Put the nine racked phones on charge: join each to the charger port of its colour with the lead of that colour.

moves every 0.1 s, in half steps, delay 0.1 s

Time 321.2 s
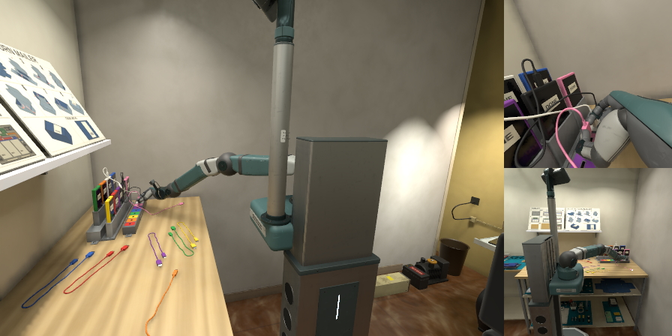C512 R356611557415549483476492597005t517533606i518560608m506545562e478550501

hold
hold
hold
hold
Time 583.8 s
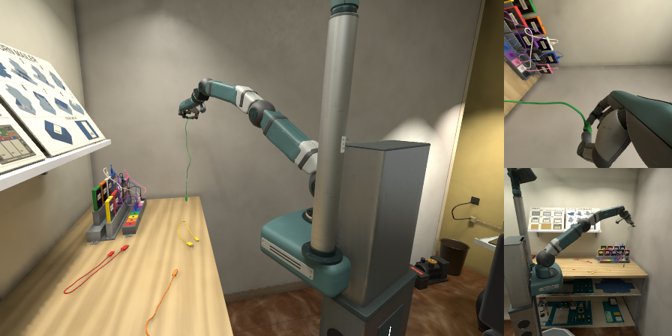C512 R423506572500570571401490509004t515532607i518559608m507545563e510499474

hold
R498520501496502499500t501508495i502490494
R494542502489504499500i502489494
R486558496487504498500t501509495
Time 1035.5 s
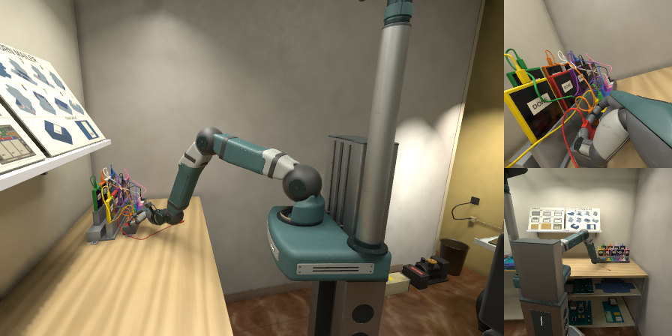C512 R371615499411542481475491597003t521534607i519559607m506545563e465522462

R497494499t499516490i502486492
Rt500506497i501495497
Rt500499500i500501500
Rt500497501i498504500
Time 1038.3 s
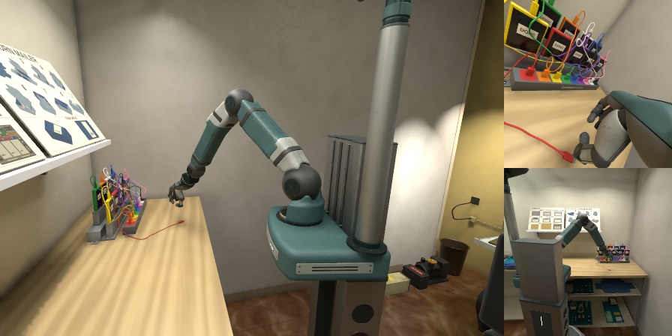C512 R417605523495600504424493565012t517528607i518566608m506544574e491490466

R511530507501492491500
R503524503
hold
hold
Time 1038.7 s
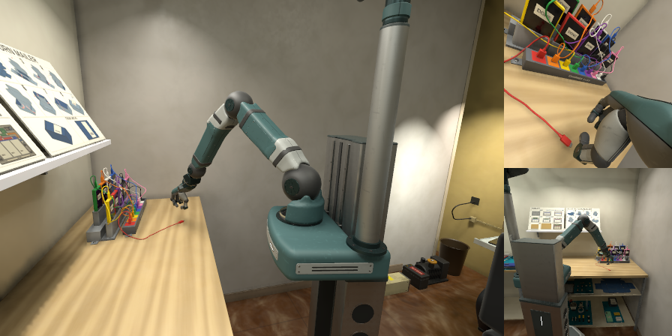C512 R420609525501600506420498560012t517528607i518566608m506544574e489492468

hold
R500500500500500500500
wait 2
R517508501502500499500
R532518502
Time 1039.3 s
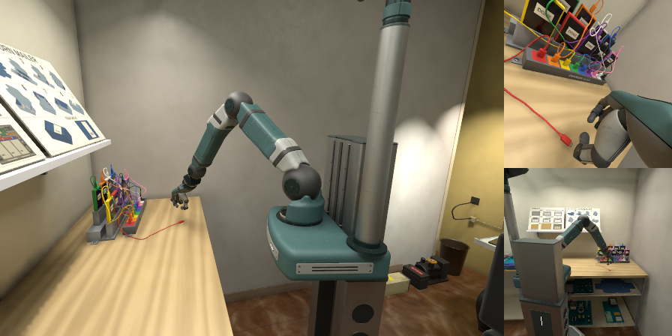C512 R420609525501600506420497560012t517528607i518566608m506544574e490492468

R528530504502502499500
R518540503
R509542503
R503536501
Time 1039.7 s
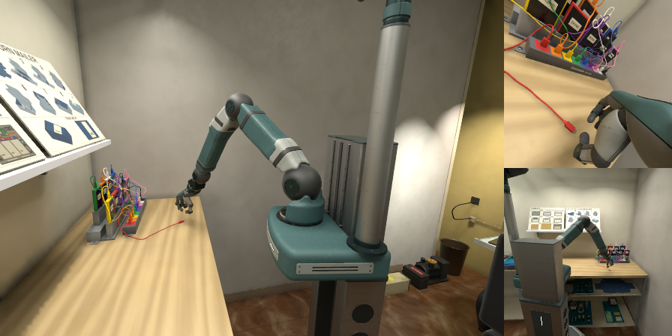C512 R425617525502600507421497561012t517528607i518566608m506544574e489495471

R500520500
R500508500
hold
hold
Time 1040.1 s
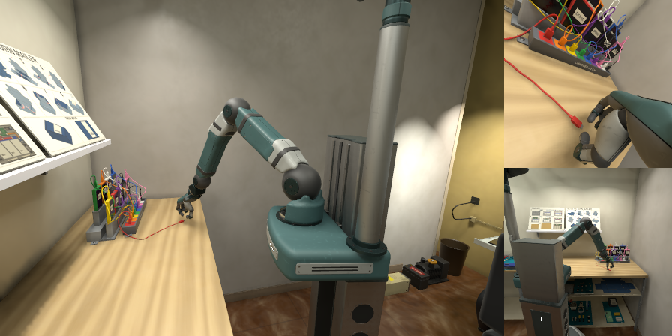C512 R426621525502600507421497561012t517528607i518566608m506544574e488497472

hold
R487508498500498500500t500501499i500499499
R474516496500496500500t500504499i500496499m500500498
R473522494499496498500t500501500i500499500m500499500
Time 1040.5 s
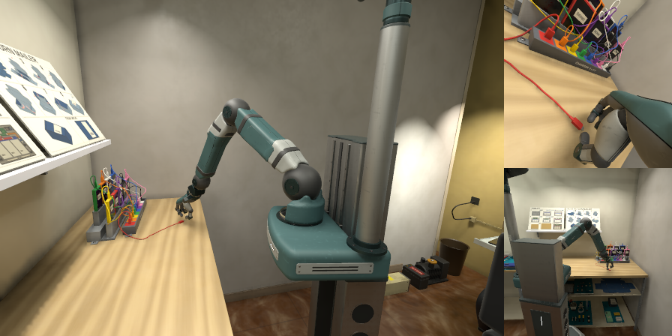C512 R424622525502600507420497560011t517528606i518566607m506544574e487498472

R480524496500496500500t500503499i500498499m500500499
R489524497t500501501i500499501m500500501
R495524497t500501500i500498500
R499516498t501502499i501496499m500500497
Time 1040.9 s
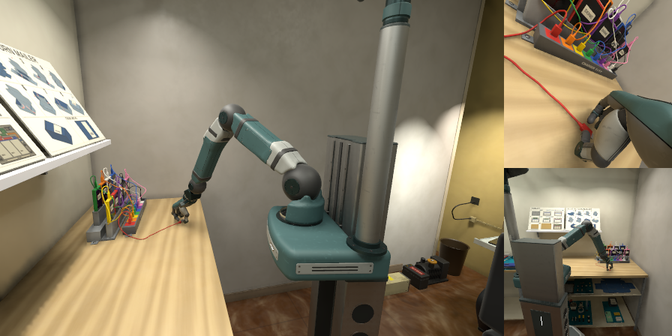C512 R420627524502600507419497558007t517531606i518563607m506543574e483504473

Rt501500500i500499500m500500501
Rt500502500i500498500m500500499
Rt500503500i500497500m500500497
R500504500m500500497
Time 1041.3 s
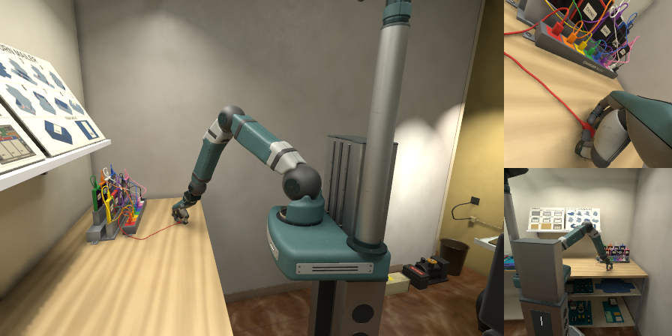C512 R420628524502600507419497559004t517533605i518561607m506543572e483504473

Rt501503499m500500497
Ri500497500m500500497
Rt500502500m500500497
Rt500502500m500500497
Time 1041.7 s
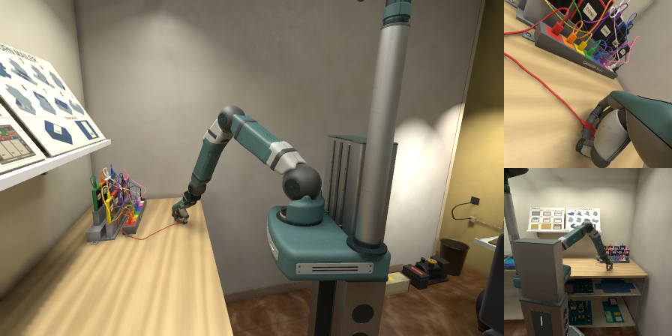C512 R420628524502600507419497559001t518535605i518559607m506543568e483504473

R502502499t500503499m500500497
R502500499t500503499i500497499m500500497
hold
R502500499m500501498
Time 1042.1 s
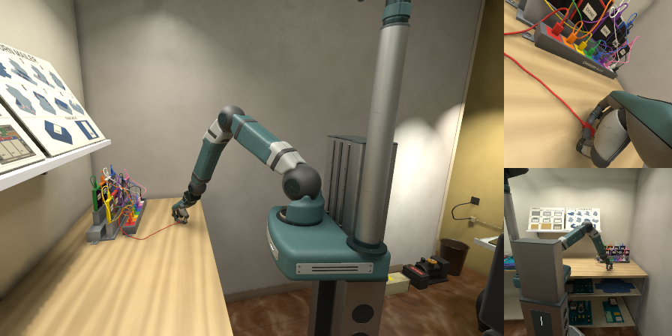C512 R420628524502600507419497559001t518535605i518559607m507543564e483504473

hold
Rt500503499
Rm500501499
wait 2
R500502500t501506498i501494498m500500501
R500504500t501509496i502491496
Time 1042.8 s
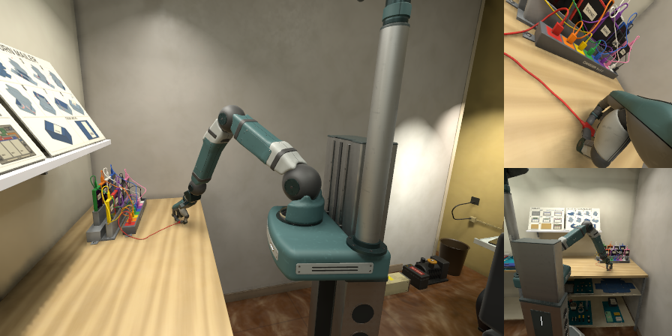C512 R420628524502600507419497559002t518535606i518559607m506545563e483504473

Rt501510495
Ri502490495
Rm500500499
hold
hold
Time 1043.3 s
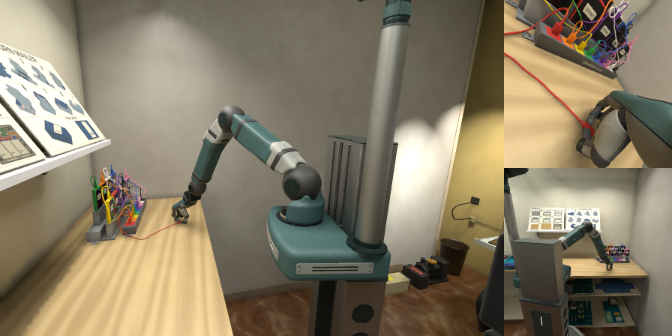C512 R420627524502600507419497559001t518535606i519558607m506545563e483504473

R500506500t500505498i500495498
R500508500t500501500i500499500m500500501
Rt500498500i500502500
Rt500500501i500500501m500499512
Rt500502500i500498500m500499510
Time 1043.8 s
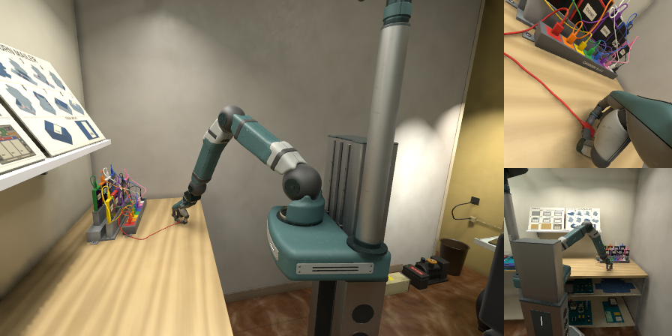C512 R420628524502600507419497559002t518535605i519559606m506545564e483504473

Rt500504499i500496499m500499504
Rm500500497
R502508499t501504499m500500497
Rm500500497
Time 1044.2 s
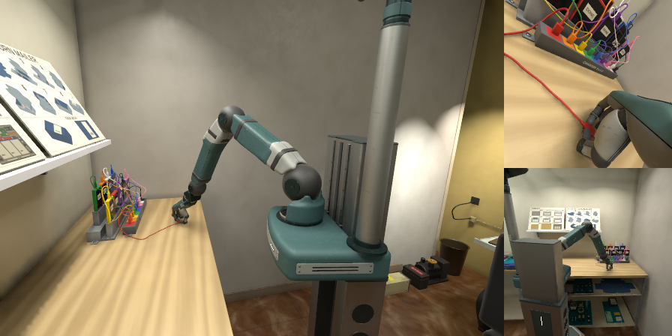C512 R420628524502600507419497559001t517535605i518558607m507544570e483504473

hold
Rm500500497
hold
Rt501505498i501495498m500500497
Rt502510496i502491497m500501498
Rt502514493i502488494
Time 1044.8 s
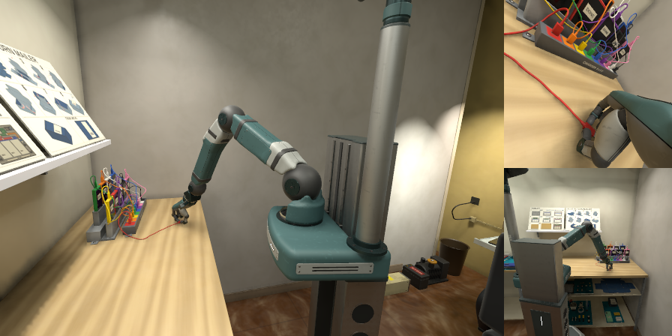C512 R420628524501600507419497559001t517535605i519558607m507544565e483504473

Rm500501499
hold
Rm500500499
Rm500500499
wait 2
R500490500
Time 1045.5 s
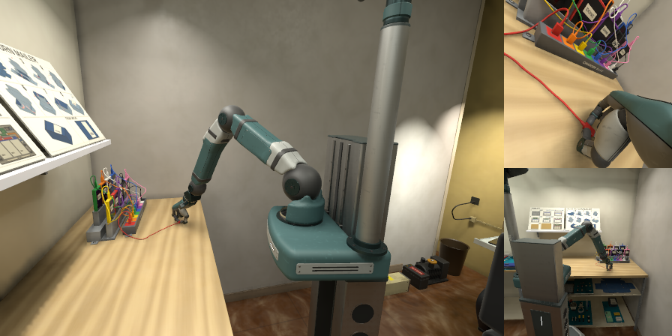C512 R420628524501600507419497559001t517535606i518558607m507545563e483504473

R500472500498502501500
R498464501498508507500
R497468499496514514500
R496476499495518516500
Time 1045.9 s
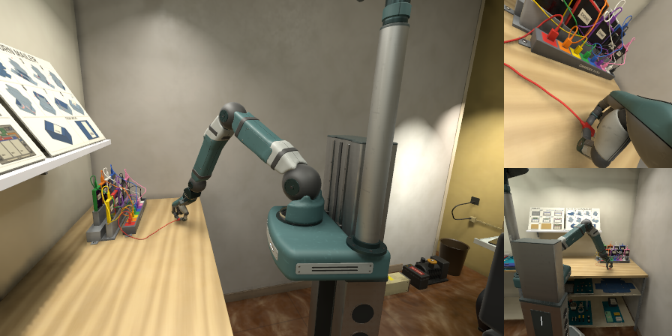C512 R420623524500600506421496561001t517536606i518558607m507545563e484501472

R496482499495516516500
R497490499497510509500t502512493
hold
hold
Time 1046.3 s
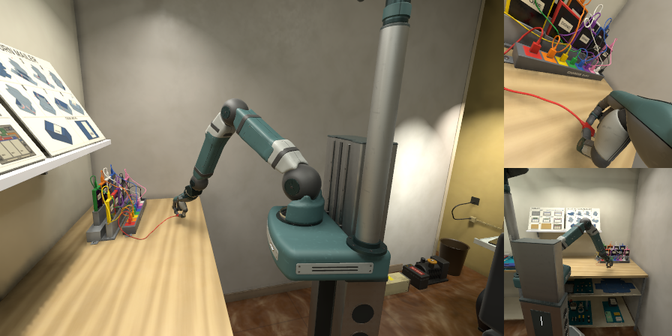C512 R418619524490599504428490569001t517536606i518558607m507545563e486498471

hold
hold
hold
hold
R491488499499508511500t501512494i502489494
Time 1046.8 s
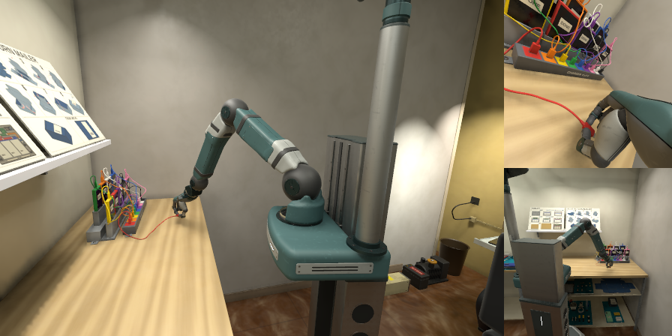C512 R418619524490599503428490569001t518535606i518558607m507545563e486498471

R480474498496516522500
R473462494493522532500t501511494i502490494
R467454494489526539500
R463450491487526544500
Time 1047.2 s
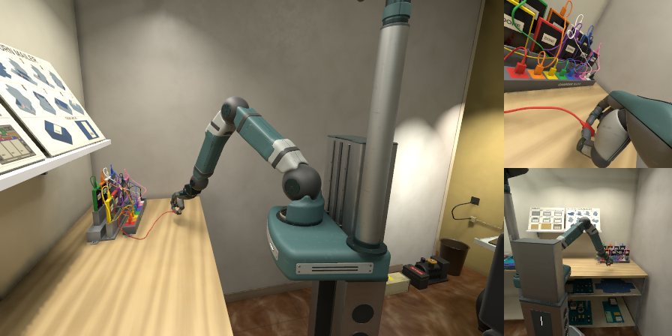C512 R412611523469595502443480580001t518535606i518558607m507545563e486496469

R461448489485524547500
R461448489483522547500i502490495
R461448489484520549500
R460450487482518550500
